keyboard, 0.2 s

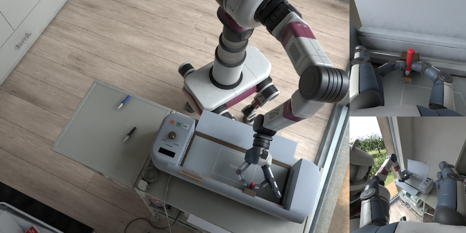R -7 595 907, 35 7 -94, -94 3 -35, 126, tips 0 -75 145, 23 74 147, 0 74 147, -23 74 147. L 240 1095 226, -27 23 -93, -96 0 28, 6, tips 0 15 129, 23 -91 139, 0 -8 129, -23 -93 137. Camera 2092, -3 91 42, 100 3 0

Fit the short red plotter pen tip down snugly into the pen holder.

L> f4 s1 x6 ring 0 0 1
